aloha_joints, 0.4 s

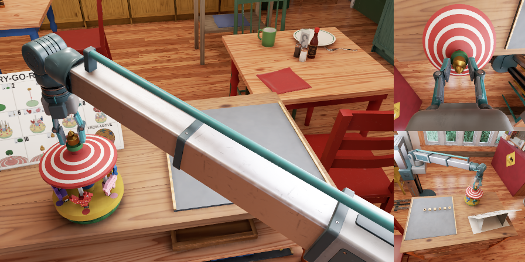R joints 43 102 242 242 0 -102 50, 724 -633 1097, 0 0 -100, -100 5 0, 36. Torso joints 643. Base. Camera 526 73 1649, -13 -77 -63, -98 18 -1
[0.754, 1.776, 0.242, 0.242, -0.001, -1.773, 0.867, 0.38, 0.643, 0.000, 0.000, 0.000]

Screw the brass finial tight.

[0.753, 1.776, 0.242, 0.242, 0.000, -1.776, -0.196, 0.38, 0.643, 0.000, 0.000, 0.000]
